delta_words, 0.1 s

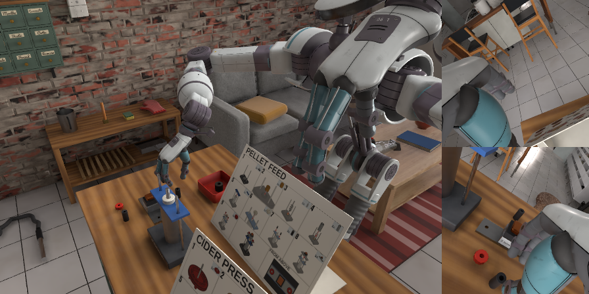R -189 703 978, 0 100 -1, -85 -1 -53, 36, tips 22 30 153, 34 86 155, 9 87 154. L 150 217 369, 0 100 0, 76 0 65, 119, tips 21 14 152, 30 -130 154, 6 -130 154. Base. Camera 793, -2 51 86, 100 3 0

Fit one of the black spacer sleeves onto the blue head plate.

R right 1 down 5 close 1t500500500i500499500m500500500 B500500500
